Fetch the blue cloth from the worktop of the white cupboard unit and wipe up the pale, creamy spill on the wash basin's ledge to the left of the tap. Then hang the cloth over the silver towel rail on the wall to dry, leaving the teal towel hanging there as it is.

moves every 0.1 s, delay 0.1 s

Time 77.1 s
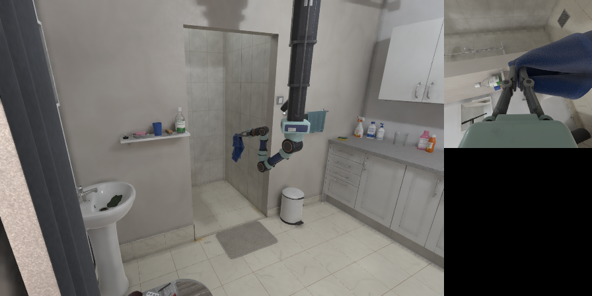C517 R542611724419527552523596485004e589672685

B526457469
B521467475
B514478484
B507490492
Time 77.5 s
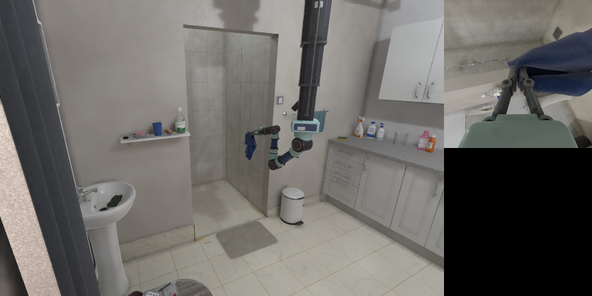C517 R569611738424527559522596483004e614672696

B505494495
B512489489
B523478480
B533468471
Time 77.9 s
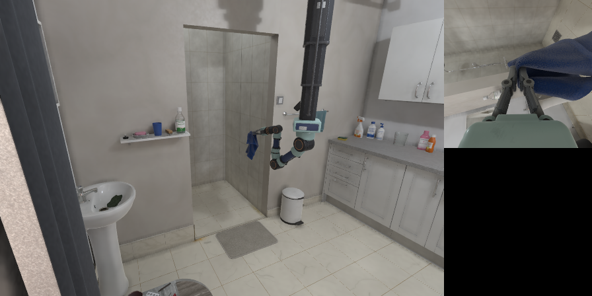C517 R575611742426527561521596482004e621672699

B540461465
B544456461
B544456460
B543456460
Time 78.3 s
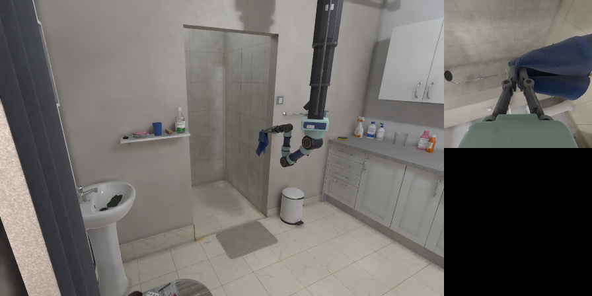C517 R607611761432527568519596481004e646672712

B539461464
B533467470
B525476478
B515486487
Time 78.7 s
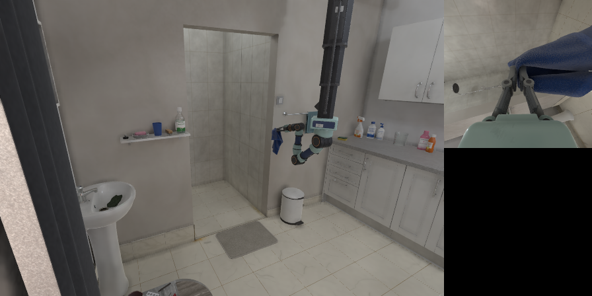C517 R639611775439527575517596479004e674672723

B507495494
B508495493
B519489486
B532481477
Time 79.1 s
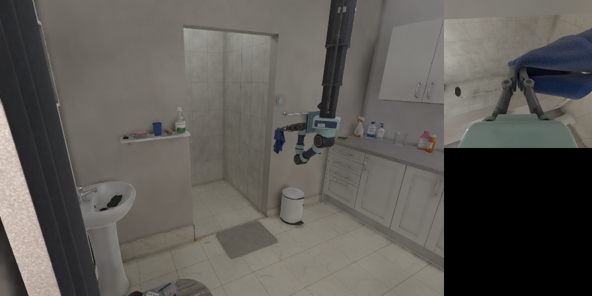C517 R646611778442527576516596478004e682672726

B543475469
B551469463
B553467461
B554466460
